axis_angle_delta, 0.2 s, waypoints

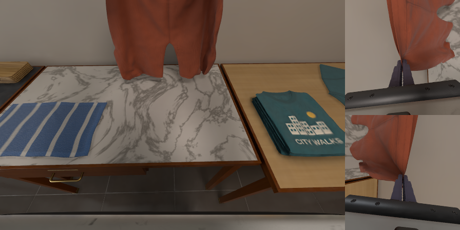R 780 -147 659, 79 2 -61, 61 1 79, 4. L 772 180 659, 79 2 -61, -61 -1 -80, 4. Base. Head 0 52. Camera 146 0 683, 62 0 -79, 0 -100 0

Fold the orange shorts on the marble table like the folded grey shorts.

right position: 2.3 0.1 -0.9; rotation: 0.00 -1.00 0.00 3.5; gripper: 0.4
left position: 2.3 0.1 -0.9; rotation: 0.00 -1.00 0.00 3.5; gripper: 0.0
base: 0.0 0.0 0.0
head: 0.0 -0.2
